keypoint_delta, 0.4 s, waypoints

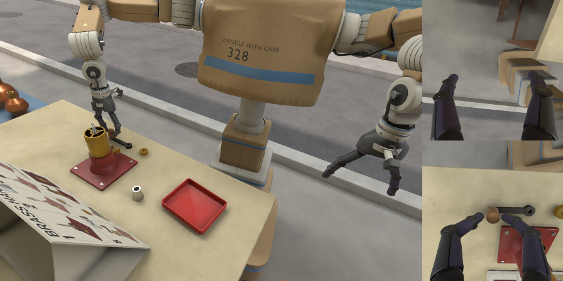R -341 526 709, 0 100 0, 86 0 -51, 33, tips 0 -25 146, 0 25 147. L 391 412 396, 0 100 0, -94 0 33, 126, tips 0 75 146, 0 -74 147. Base. Camera 1368, 4 61 79, 100 -6 0

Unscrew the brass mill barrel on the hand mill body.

R504410481489500547508500453t500481500i500519500 L500500500 B500500500
